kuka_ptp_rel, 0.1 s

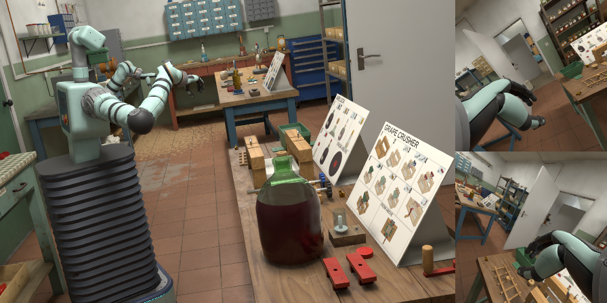R joints 15 78 16 133 92 -68 67, 446 -270 1123, 31 40 -86, 92 8 37, 26, tips 13 20 105, 20 59 105, 5 58 106. L joints 25 61 17 122 101 -89 50, 475 303 1101, 24 -35 -90, -92 22 -33, 31, tips 13 -18 105, 20 -61 106, 5 -61 105. Torso joints 244. Base. Camera -321 -2102 1409, 41 87 -27, 87 -46 -15

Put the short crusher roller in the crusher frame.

L: PTP_REL {A1 0.83, A2 0.98, A3 -3.46, A4 1.73, A5 1.18, A6 -1.26, A7 -1.41}
L: GRIP(61.7)
L: SET_thumb({thumb_x 0.0, thumb_y 5.6, thumb_z 0.1})
L: SET_index({index_x 0.0, index_y -6.1, index_z 0.1})
L: SET_middle({middle_x 0.0, middle_y -6.1, middle_z 0.1})
